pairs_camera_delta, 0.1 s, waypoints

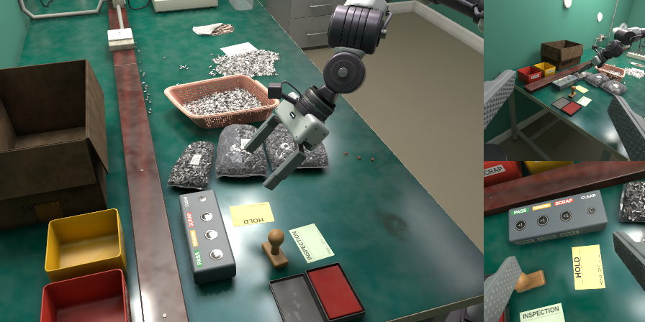R 37 5 822, -64 70 32, -30 -61 73, 103. L 524 153 256, -81 -31 49, 58 -40 71, 104. Camera 692, 0 -77 -64

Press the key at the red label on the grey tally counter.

R: position x=+0 y=-1 z=+0 rotation rx=-0.1 ry=+0.2 rz=+0.1 | L: position x=+2 y=+0 z=+0 rotation rx=-0.1 ry=-0.1 rz=+0.1
